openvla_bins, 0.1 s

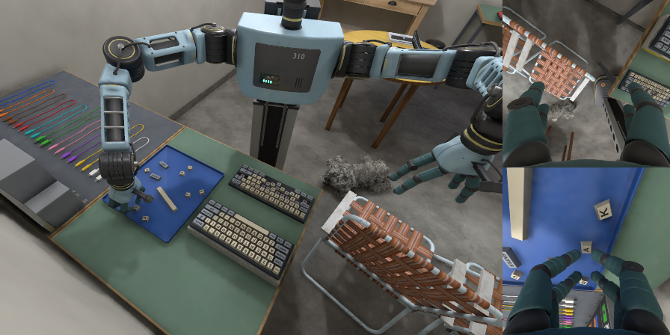R -394 111 728, -30 53 79, -37 70 -61, 13, tips 19 -15 131, 19 14 131, -19 14 131, -19 -15 131. L 391 43 500, -6 64 77, -99 -14 4, 112, tips 19 66 131, 19 -66 131, -19 -66 131, -19 66 131. Base. Camera 688, 6 -64 -77

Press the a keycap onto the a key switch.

128 128 128 128 128 128 7 128 128 128 128 128 128 128 128 128 128 128 128 128 128 128 128 128 128 255 128 128 128 128 128 128 128 128 128 128 128 128 128 128 128
